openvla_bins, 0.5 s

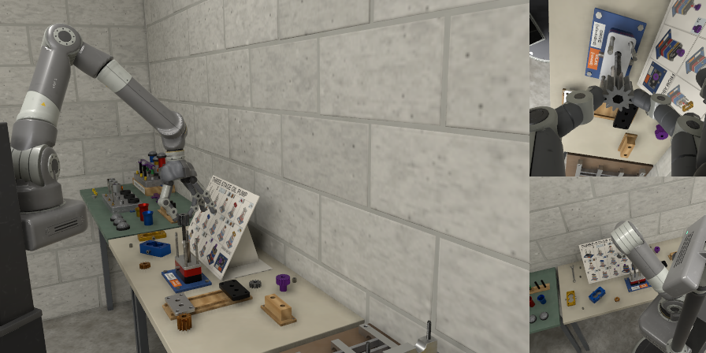R -266 119 1524, 10 99 13, 78 -16 61, 29, tips 0 -27 175, 30 96 176, 0 25 177, -30 97 176. Base. Camera 645, -3 -98 -21

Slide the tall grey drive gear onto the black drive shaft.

128 133 129 128 129 128 25 128 128 128 128 128 128 128 128 128 128 128 128 128 128 128
